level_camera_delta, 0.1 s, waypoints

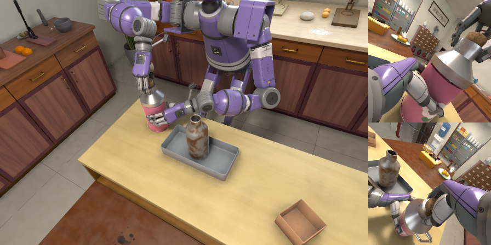R -197 560 724, 0 100 1, -26 1 -97, 43, tips 13 17 124, 24 75 125, 6 75 125, -10 43 55. L -192 691 714, -81 34 48, 54 9 84, 93, tips 17 13 122, 21 -96 126, 4 -95 125, -12 -92 122. Base. Camera 786, -7 73 68, 100 10 0

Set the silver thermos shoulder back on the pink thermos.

R500502500499584500485t505520496i499489498m500490497r500500500 L500503500501500499486t498465502i499529500m500515499r500508500 B500500500
